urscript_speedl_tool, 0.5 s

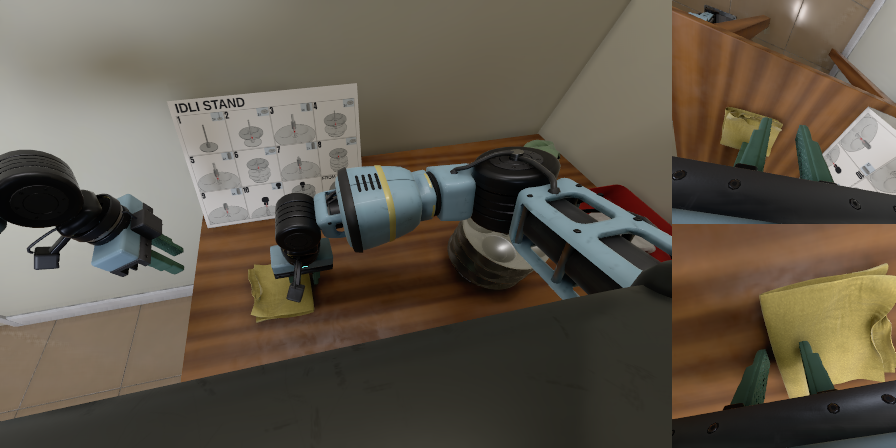R -68 537 245, -4 100 -1, -98 -4 -21, 35. L -291 418 232, 24 97 10, -35 -1 94, 29. Base. Camera 562, 0 80 60, 100 0 0

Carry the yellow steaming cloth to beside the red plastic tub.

speedl(in_tool([-0.001, -0.001, 0.017, 0.00, 0.00, 0.00]), a=5) # right
rq_move(173) # right
speedl(in_tool([0.000, 0.000, 0.000, 0.00, 0.00, 0.00]), a=5) # left
rq_move(188) # left
set_base([0.000, 0.000, 0.000])
